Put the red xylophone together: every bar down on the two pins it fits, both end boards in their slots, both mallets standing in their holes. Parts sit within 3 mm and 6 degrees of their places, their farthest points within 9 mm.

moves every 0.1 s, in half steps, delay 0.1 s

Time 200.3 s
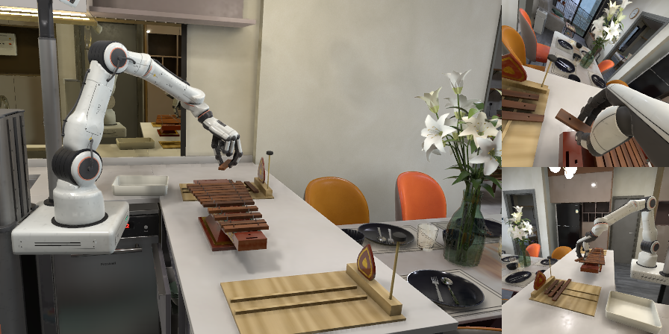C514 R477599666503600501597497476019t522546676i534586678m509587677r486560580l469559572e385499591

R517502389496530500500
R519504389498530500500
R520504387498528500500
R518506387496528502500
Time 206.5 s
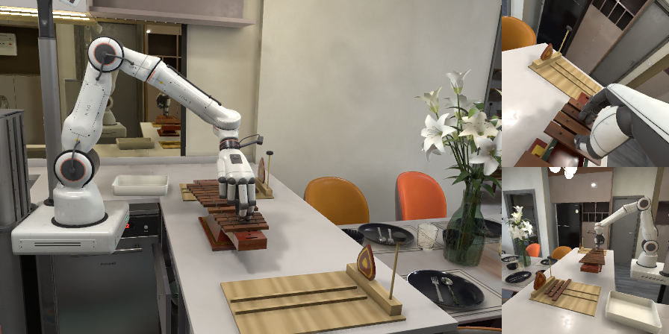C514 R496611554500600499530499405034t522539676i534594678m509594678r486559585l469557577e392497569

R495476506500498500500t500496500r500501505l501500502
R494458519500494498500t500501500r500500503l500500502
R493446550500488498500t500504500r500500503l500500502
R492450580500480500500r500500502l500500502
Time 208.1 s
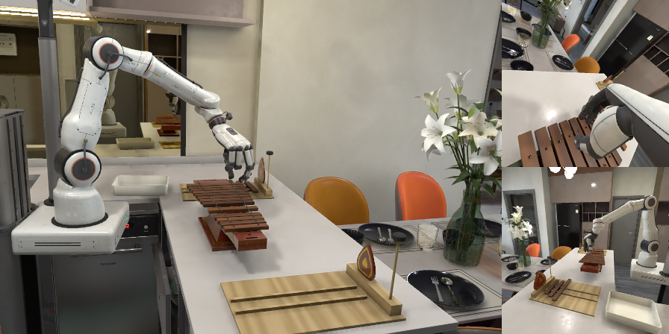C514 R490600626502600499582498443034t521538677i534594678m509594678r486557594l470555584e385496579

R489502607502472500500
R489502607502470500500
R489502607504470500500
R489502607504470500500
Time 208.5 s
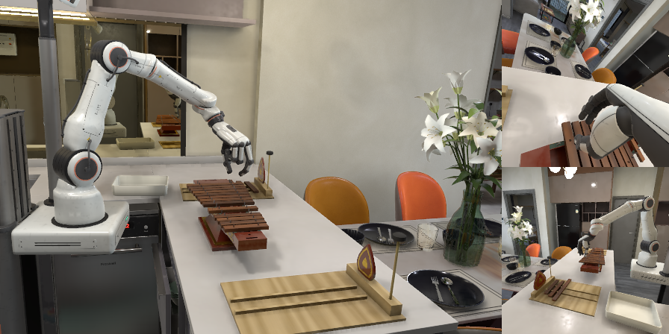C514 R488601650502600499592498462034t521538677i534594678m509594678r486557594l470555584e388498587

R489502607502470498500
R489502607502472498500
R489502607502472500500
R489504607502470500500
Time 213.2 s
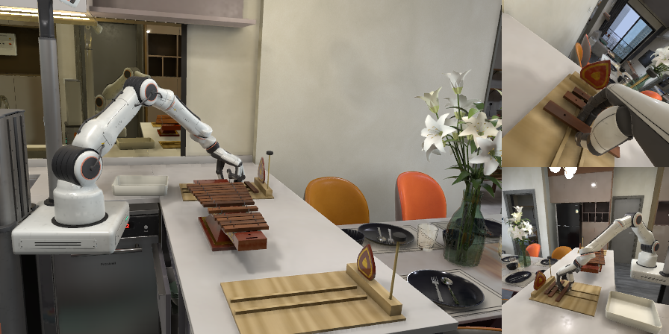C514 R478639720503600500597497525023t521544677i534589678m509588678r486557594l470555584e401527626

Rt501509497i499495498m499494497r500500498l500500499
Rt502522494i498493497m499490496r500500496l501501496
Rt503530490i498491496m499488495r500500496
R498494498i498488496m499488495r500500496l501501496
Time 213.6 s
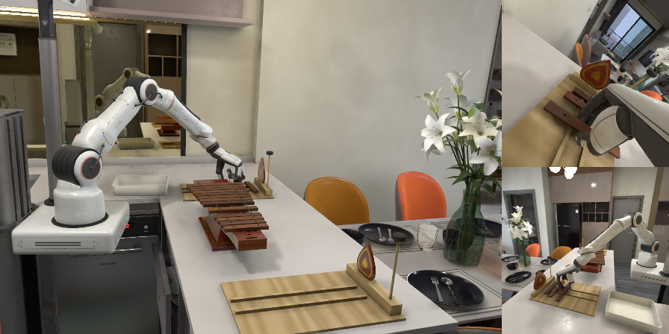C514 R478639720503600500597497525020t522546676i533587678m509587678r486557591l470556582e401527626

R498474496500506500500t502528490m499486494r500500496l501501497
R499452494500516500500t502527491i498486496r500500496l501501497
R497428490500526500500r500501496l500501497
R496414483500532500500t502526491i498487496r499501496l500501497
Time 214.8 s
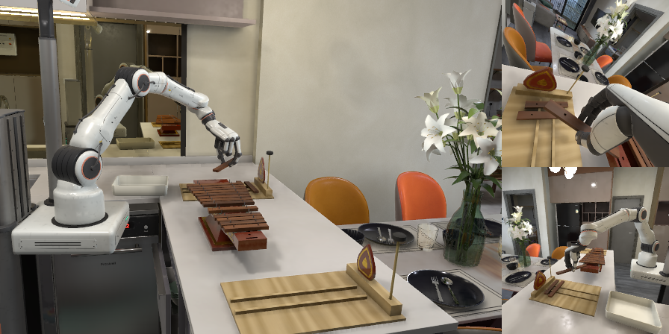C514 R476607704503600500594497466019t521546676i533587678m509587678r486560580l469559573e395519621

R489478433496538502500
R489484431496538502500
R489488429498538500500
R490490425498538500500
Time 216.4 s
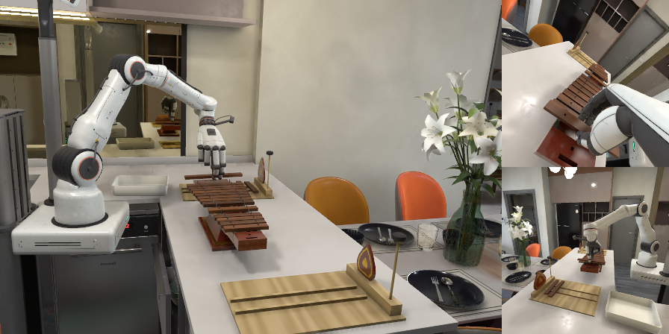C514 R468607653501600496530496405019t521546676i533587678m509587678r486561580l469559573e396508605

hold
hold
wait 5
R500502498502500504500
R502506498503502506500
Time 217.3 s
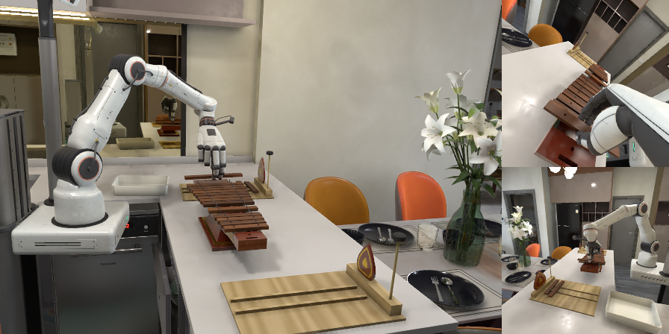C514 R468607653501600496530496405019t521546676i533587678m509587678r486561580l469559573e396508606

R502508498
R498510498502500502500
R498510498
R498508496
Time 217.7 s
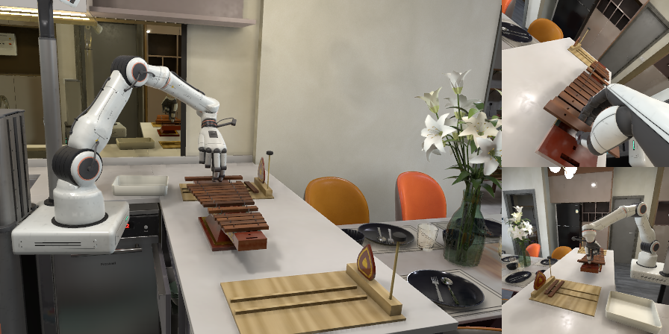C514 R468610653498600498529499404019t521546676i533587678m509587678r486561580l469559573e397509606

R498504498
hold
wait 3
Rt501512497i499495499m499493498
Rt500499500i500499500m500499500
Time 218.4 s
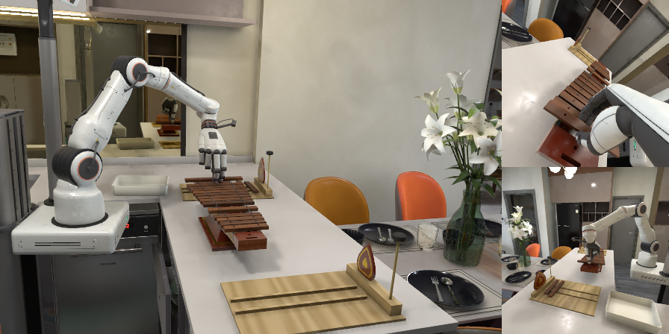C514 R468611653498600498529498404019t521546676i533587678m509587678r486561580l469559573e397509606

Ri500501500m500501500
Rt500499500i500502500m500502500
Rt500499500i500503500m500502500
Rt500498499i500504500m500503499
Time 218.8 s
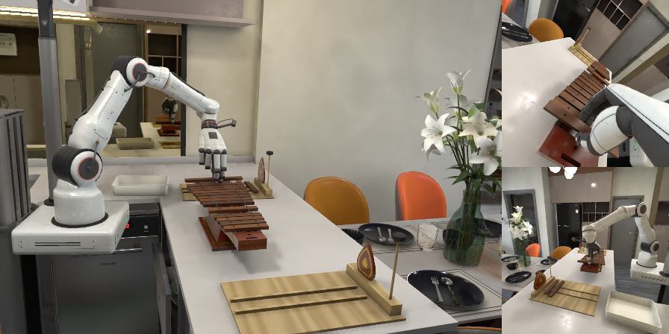C514 R468611653498600498530498404023t521544677i533588678m509589678r486561580l469559573e397509606

Rt500495499i500508500m500505499r500499502l501498503
Rt500495500i500509501r500497509l501497505
Rt500497500i501508501r500499507l501497508
Ri501507501r500499504
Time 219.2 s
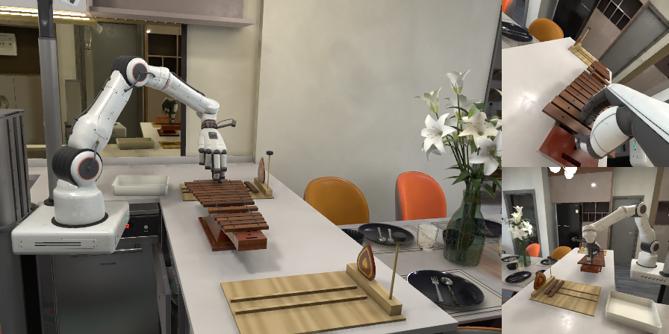C514 R468611653498600498530498404030t521540676i533592677m509593677r486560581l469558574e397509606

R498492496500496500500t501500500r500500503l500500504
R498476498500490500500r500500503l500500503
R500456502502480500500i500498500r500500503
R503440508502470498500i500495500r500500503l501500502
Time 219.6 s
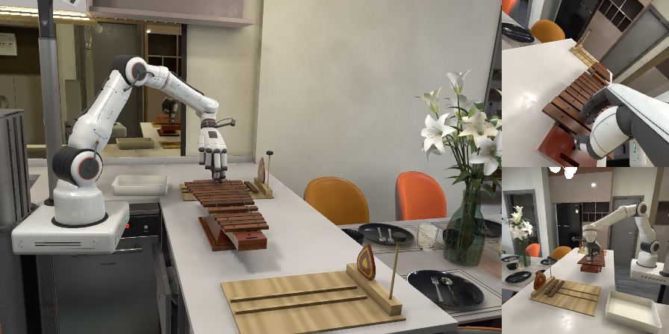C514 R468609653498600497533498406037t521539676i534600678m509594677r486558589l469556582e396509605

R505442515502464498500i500495500l501500502
R506452523500462498500r500499502
R507464529500464498500r500499502
R510474537502464498500
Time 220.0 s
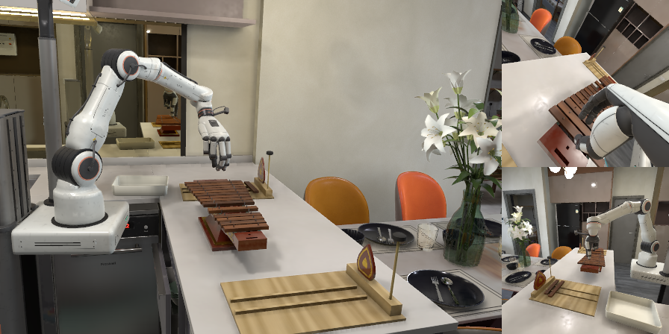C514 R469599656499600498553499415035t521539676i534595678m509594677r486558592l470556584e391504600

R514486542502462498500
R515494548502462498500
R517504554502464498500
R518512560502464498500
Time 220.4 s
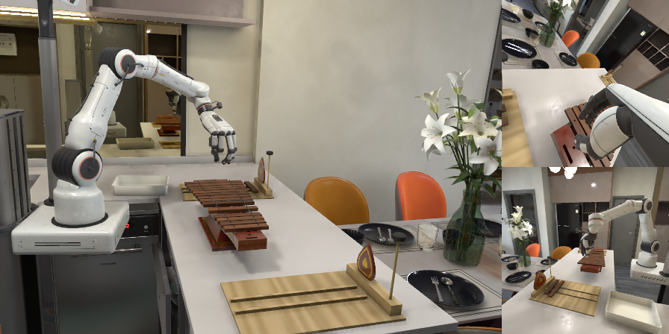C514 R473594666500600498577499436034t521539676i534594678m509594677r486557594l470556585e389503600

R520522564502462498500
R521530569502462498500
R525538573504462498500
R526546579504462496500
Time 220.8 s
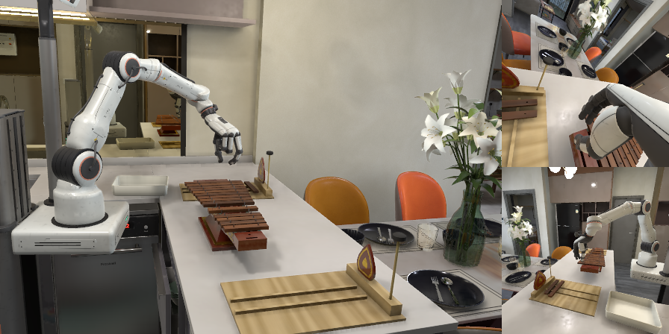C514 R477599680500600498591499460034t521539676i534594678m509594677r486557594l470556585e392507605

R526552581504462496500
R526556583504462498500
R527556585504464498500
R529558585504464496500
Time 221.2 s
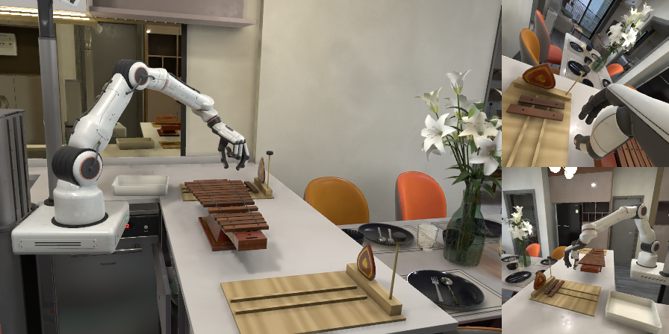C514 R483610698501600498599499487034t522539676i534594678m509594677r486557594l470556585e397514614

R528558583504464496500
R526562581504464496500
R521558567504470496500
R516548544504480498500
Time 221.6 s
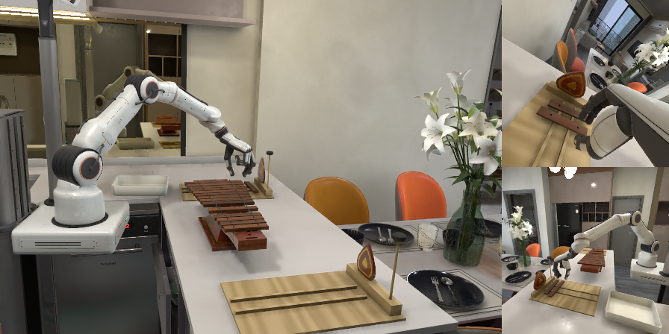C514 R489623717502600498599498515034t522539676i534594678m509594677r486557594l470556585e403526624

R508530521504490498500
R504512504
R500502498
hold
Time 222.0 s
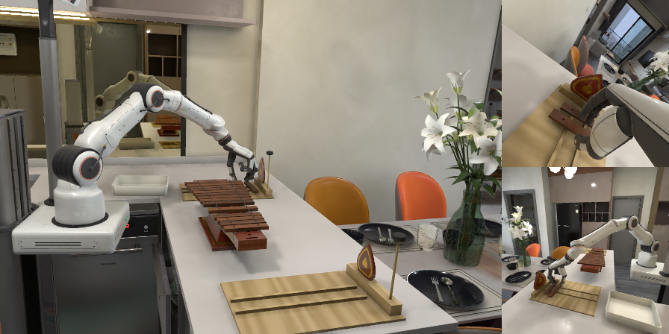C514 R491631723503600499597497525034t522539676i534594678m509594677r486557594l470556585e406532627

hold
R498498498
hold
hold
R496512498
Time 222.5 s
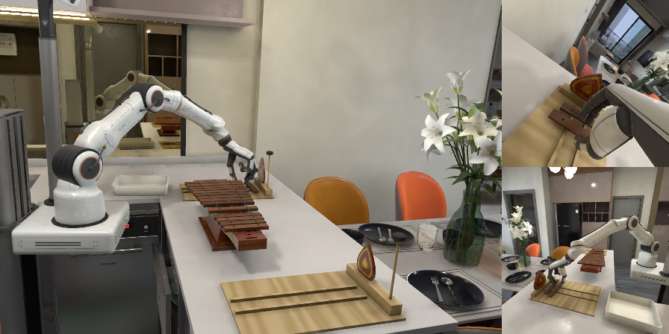C514 R492631723503600500597497524034t522539676i534594678m509594677r486557594l470556585e406532627

R496526498502498500500
R496528498
R496516498
R484504494
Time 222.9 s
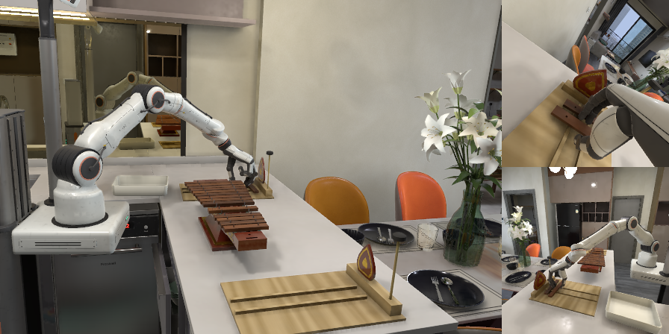C514 R491635723503600501597497525034t522539676i534594678m509594677r486557594l470556585e407533627

R475500491
R473498491
R481498492
R496498498
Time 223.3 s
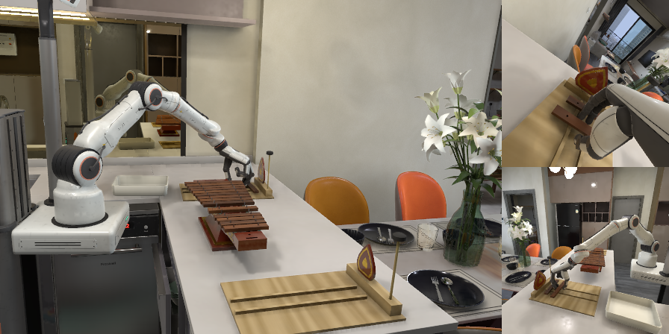C514 R487636722503600501597496525034t522539676i534594678m509594677r486557594l470556585e405531627

R512500501
R512508501
R504512498
R498508498
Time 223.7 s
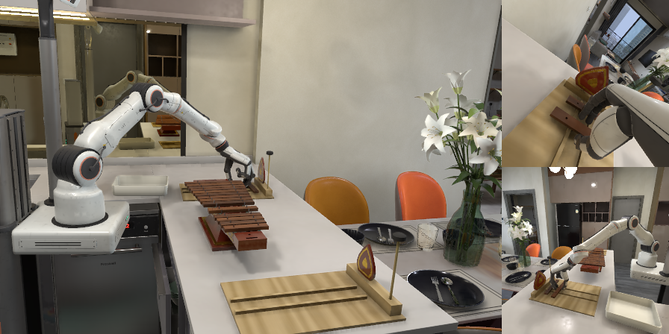C514 R488638722503600501597497525034t522539676i534594678m509594677r486557594l470556585e406532627

hold
hold
Rt500501500i500497500m500498500
R498498498t500507500i500492500m500493500
Rt500504500i500496500m500497500
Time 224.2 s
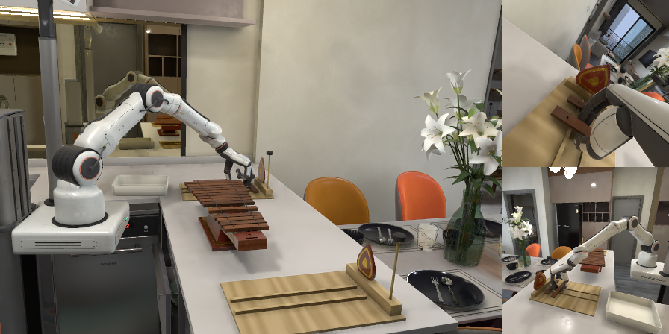C514 R488639722503600501597497525034t522539676i534594678m509594677r486557594l470556585e406532628

Rt500507499i499497499m500498499r500500499l500500499
Rt499500500i500498500m500499500r499500500
Rt500503500i500496500m500496500
Rt500497501i500501500m500497501r500500501l501500500
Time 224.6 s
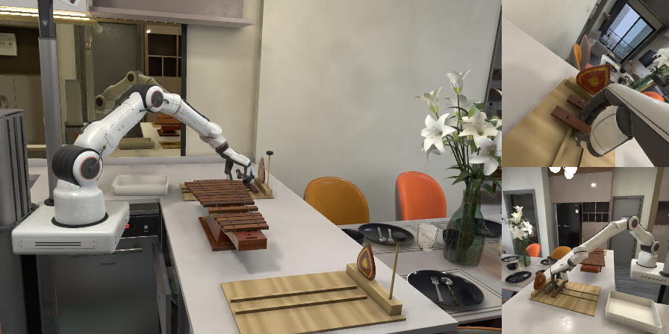C514 R488639723503600501597497525024t522544676i533589678m509590677r486557593l470556584e406533628

Rt501500500i500499500m500501500
Rt501512497i499494498m499497498r500500498l501500499
Rt502523493i498488497m499491496r500500496l500500496
R498494496t502528491i498486495m499488495r500500496l501500496
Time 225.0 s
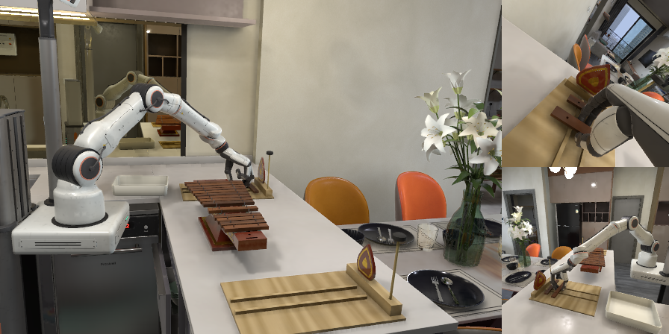C514 R488639722503600501597497525022t522544676i534587678m509588677r486557593l470556584e406533628

R498476496t503526491r500500496l501501496
R499452494500502500500i498486495m499488495r500500496l501501496
R497424486500504500500r500501496
R497406474500508500500r500501496l500501497
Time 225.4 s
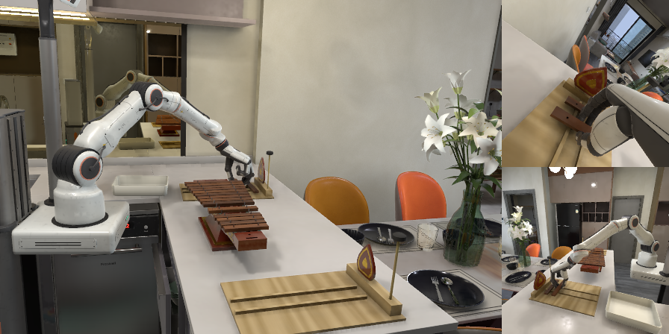C514 R488636722503600501597497525019t521546676i534586678m509587677r486557589l470557580e405530626

R497402455500514502500r500501496l500501497
R498410439500518502500
R498422423498522502500r500501496l500501497
R497434413498526502500
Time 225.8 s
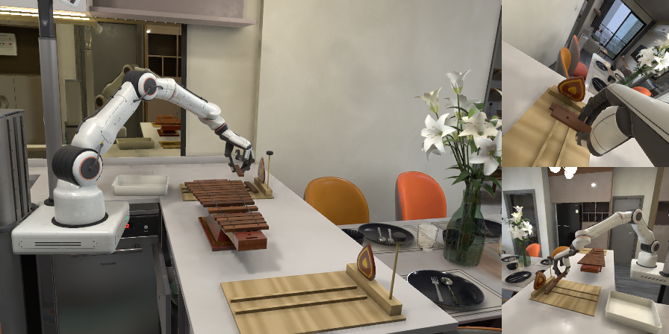C514 R488615714503600502599497515019t521546676i534586678m508587677r486558583l470558575e401520619

R498448403498530502500
R498460397498532502500r499502499l500501499
R499470391498534502500
R497478391496534502500
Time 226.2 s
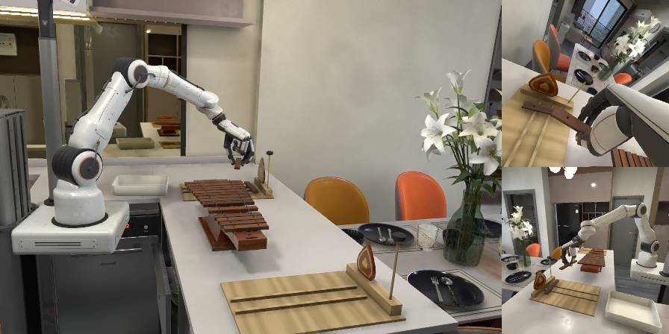C514 R488603694503600501600497494019t521546676i534586678m508587677r486559580l469559573e396510608

R497486391496534502500
R497492389496534502500
R497496389496534502500r500501499
R497500387498536502500
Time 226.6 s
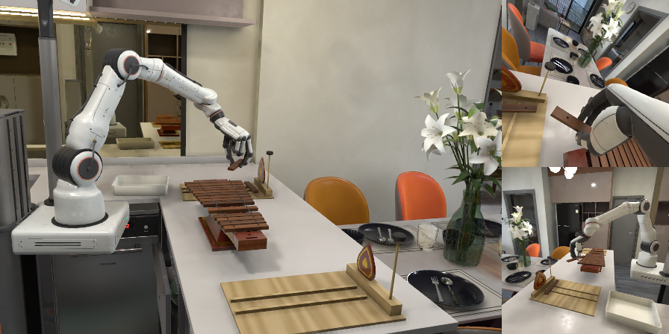C514 R488600674502600501596498472019t521546676i534586678m508587677r486560580l469560572e392503598

R497502389498536502500
R499504387496536502500
R499506389496534502500
R497506389496534500500
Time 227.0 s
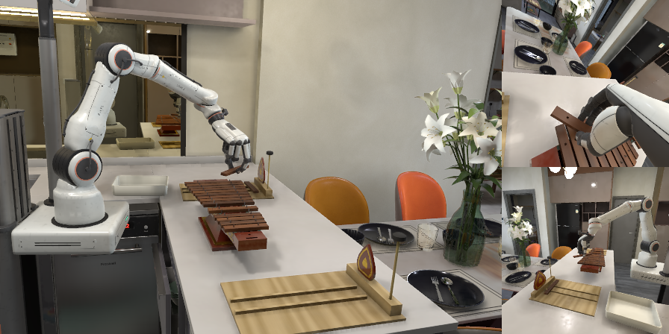C514 R487600648502600500584499446019t521546676i534586678m508587677r486561579l469560572e390500590

R497506387496536500500
R497506389496536500500
R499506387496534502500
R499504389498534502500
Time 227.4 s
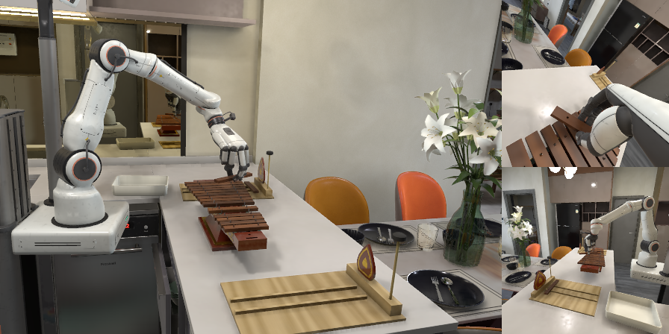C514 R487601624502600499568498426019t521546676i534586678m508587677r486561579l469560572e388497583

R497506387498536500500
R497508387496536500500
R499510393496534500500
R498514397496532500500
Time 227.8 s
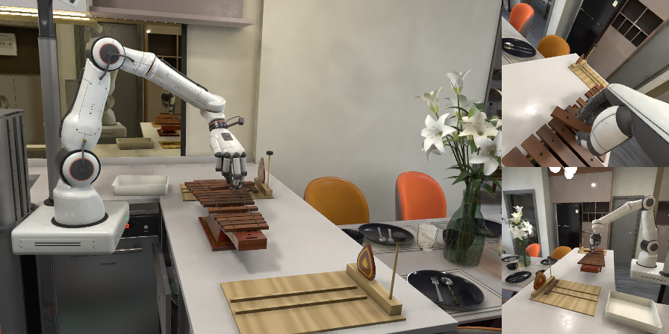C514 R487603601501600498547498412019t521546676i534586678m508587677r486561579l469560572e387496578

R498520423496524500500
R497522451496516500500
R498516478
R499504492
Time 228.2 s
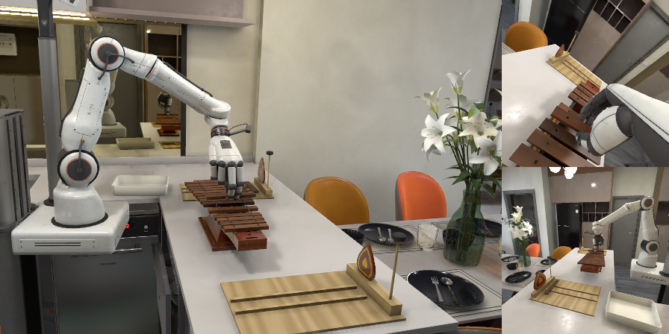C514 R487607585501600497530497405019t521546676i534586678m508587677r486561579l469560572e388496575

hold
hold
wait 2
R498500500
hold
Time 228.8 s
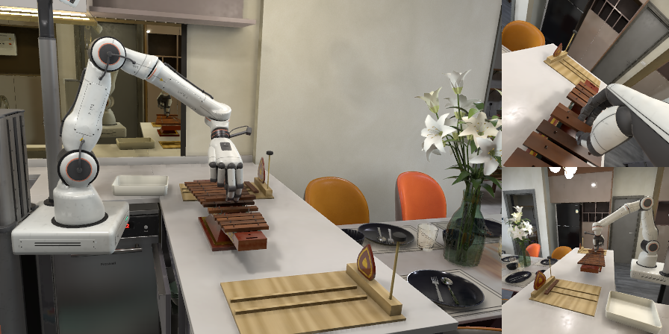C514 R487607584501600496530496405019t521546676i534586678m508587677r486561579l469560572e389496576

hold
Ri497485495
hold
hold
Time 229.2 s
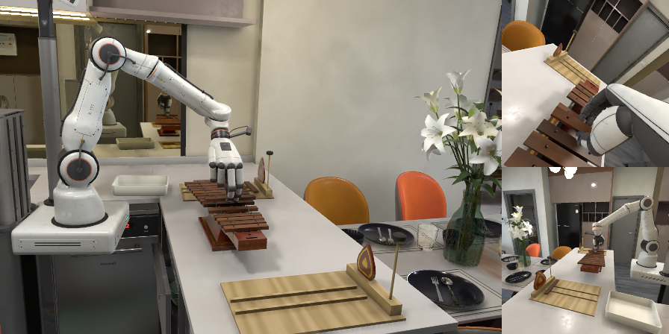C514 R486607584501600496530496405019t521546676i533586678m508587677r486561579l469560572e389496576

hold
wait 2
R502502498504502500500
R504506496506504501500
R502510496
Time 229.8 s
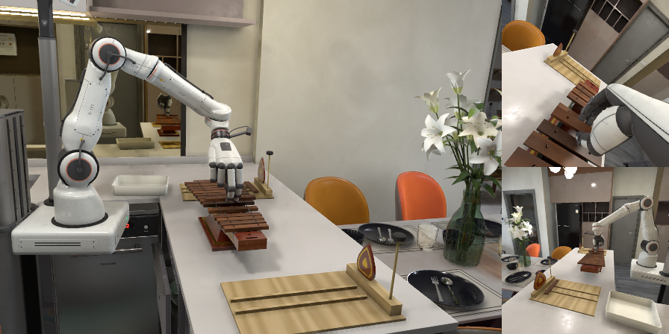C514 R487608584501600497529497404019t521546676i533586678m508587677r486561579l469560572e389496576

R500512498502502498500
R498512498
R498508498
R498504498
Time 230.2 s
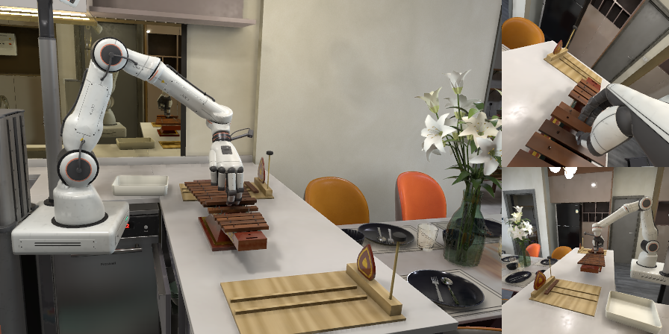C514 R487611584501600499527499404019t521546676i533586678m508587677r486561579l469560572e390497576

hold
hold
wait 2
R500498498500500500500
hold
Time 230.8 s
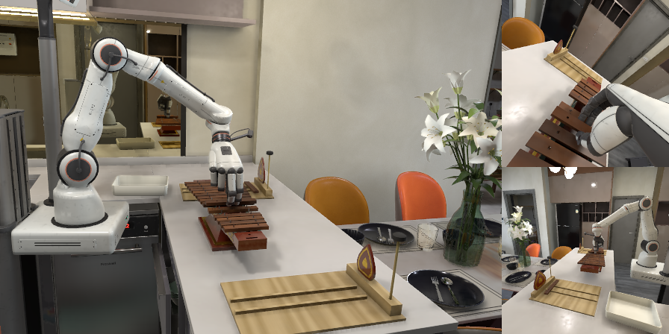C514 R487611584501600499528499404019t521546676i533586678m508587677r486561579l469560572e390497576

hold
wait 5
Rt502518495i499489497m500492497
Rt500505499i500497499m500498499
Rt500499500i500501500m500501500
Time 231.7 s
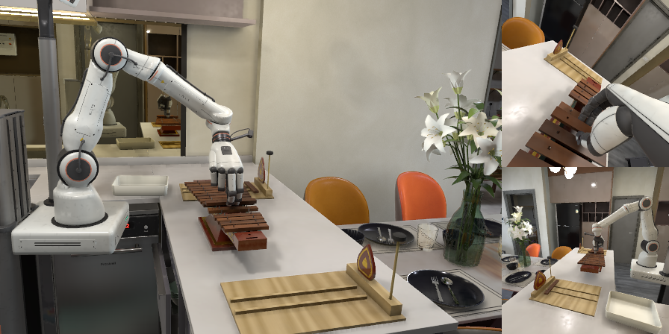C514 R487611584501600499528499404019t521546676i533586678m508587677r486561579l469560572e390497576

Rt500499500i500502500m500501500
Rt500499500i500502500m500502500
R498500498t500498500i500502500m500502500
Rt501496500i499503500m500504500r501500500l499500500
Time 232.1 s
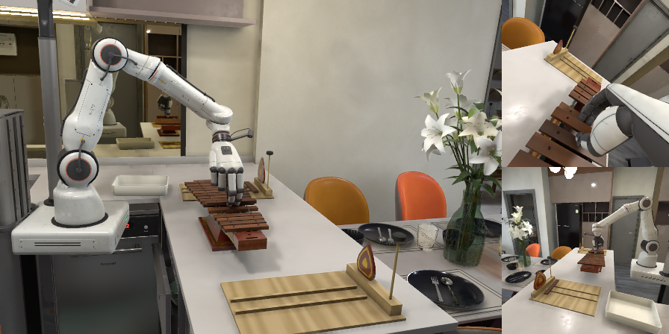C514 R487611584501600499527499404023t520544676i533588678m508589677r486561579l469560572e390497576

Rm500503500
Rt500496500i500502500m500501500
Rr499500500l501500500
R498494500
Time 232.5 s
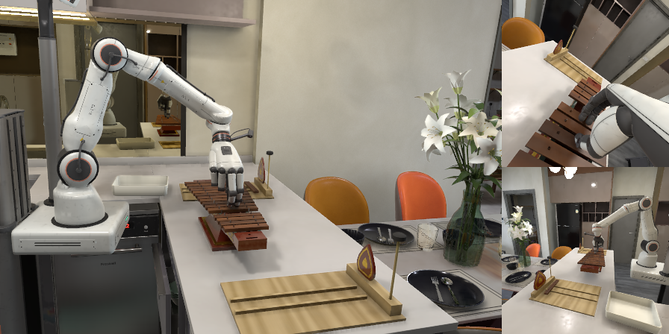C514 R487611584501600499528499404030t521541676i533591678m508593677r487561579l468560572e390497576

R498478502
R497456506500498500500i500501500m500501500r500499502l501499502
R500430520500492500500i500502500r500499505l502496505
R502418538500486498500t501500500r500496507l502495506
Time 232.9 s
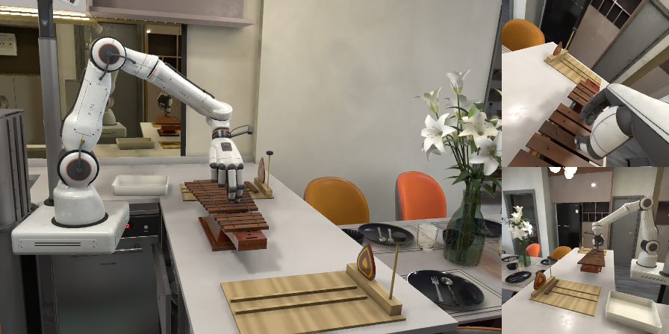C514 R487606585501600499528499404032t521539676i533592678m508592677r486560580l468559573e388496575

R503426567502478496500m501501501r500498508l500499506
R505448587502472496500l500500504
R508474599501468494500r500500506l501500503
R507494603501466494500i501500500r500500503l501499504
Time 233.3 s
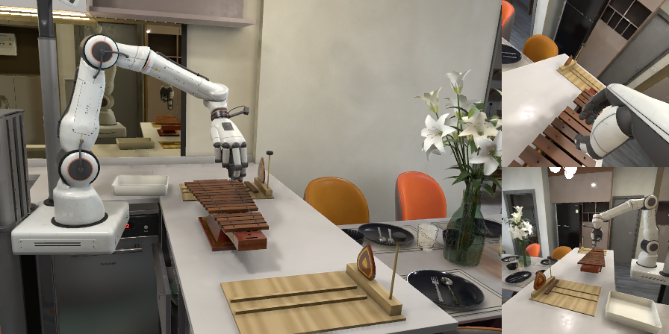C514 R488592596503600500540499408033t521539676i533594678m509594678r486557588l469556579e383495575

R507510605503464494500r500500503l501500502
R509518605503464492500r500500502l500500502
R507526603501466492500l500500502
R507530603501466492500
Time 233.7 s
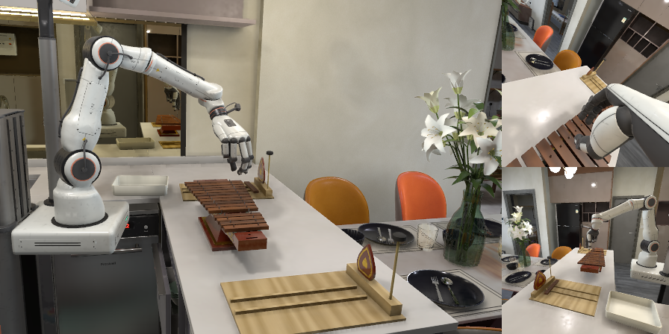C514 R491592621508600501564496423033t521539676i534594678m509594678r486557593l470555583e385496580

R508532601501466492500
R508532601501466492500
R508534601501466492500
R508534601501466492500
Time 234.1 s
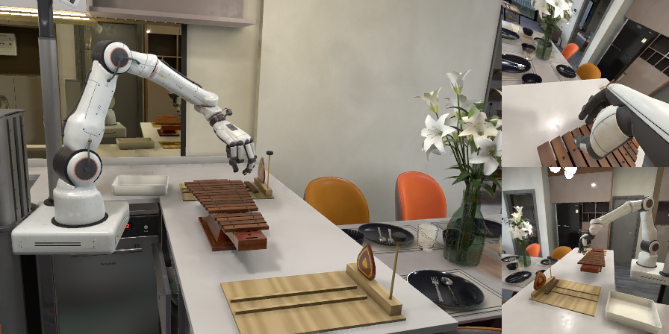C514 R493598641512599502579492439033t521539676i534594678m509594678r486557594l469555585e389499588

R508534601501464492500
R508534601501466492500
R508534601499466492500
R508532601499466492500
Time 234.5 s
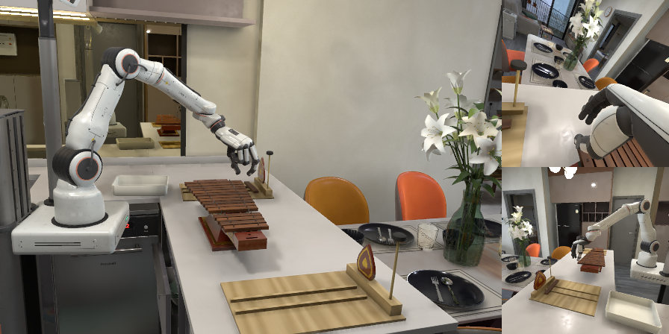C514 R496606666516599504592486463033t521539676i534594678m509594678r486557594l470555585e394504598

R506532601499466490500
R508534601499466490500
R508534601499466492500
R508534601497466492500
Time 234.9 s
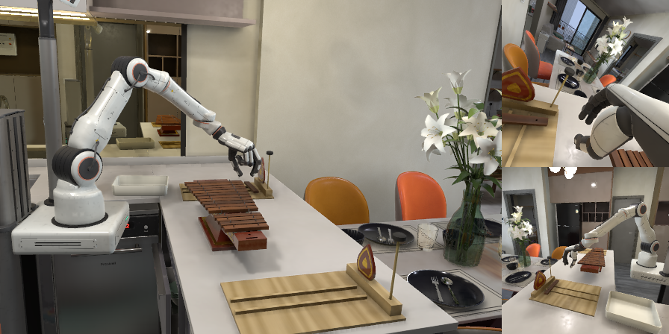C514 R498613688521598505597480487033t521539676i534594678m509594678r486557594l470555585e398511608

R508532599497466490500
R506534601497466490500
R506536597497468490500
R507540589497470490500
